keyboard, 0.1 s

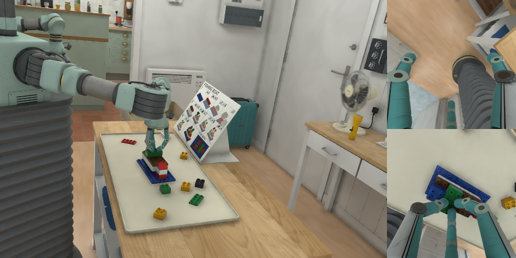R -88 554 1225, 1 100 0, 44 -1 -90, 14, tips 0 -16 146, 12 8 146, -12 8 146. L -667 418 1756, 0 100 0, 100 0 7, 142, tips 0 82 147, 71 -41 147, -71 -41 147. Base. Camera 648, 4 35 94, 99 -12 0

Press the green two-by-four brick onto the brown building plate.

R> f2 x14 thumb 0 -1 1 index 2 1 1 middle -1 1 1
